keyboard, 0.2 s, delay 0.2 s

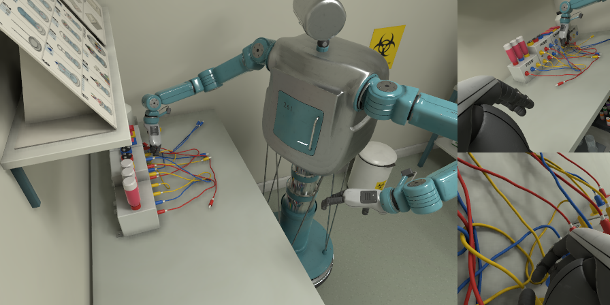R -340 919 1121, -34 93 15, 33 27 -90, 6, tips 20 32 106, 18 62 109, 6 45 63. L 334 727 627, -9 92 37, 98 15 -15, 96, tips 15 12 123, 21 -106 124, 4 -106 125. Base. Camera 978, 0 64 77, 100 0 0

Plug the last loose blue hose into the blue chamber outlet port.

R> z4 middle 0 0 2
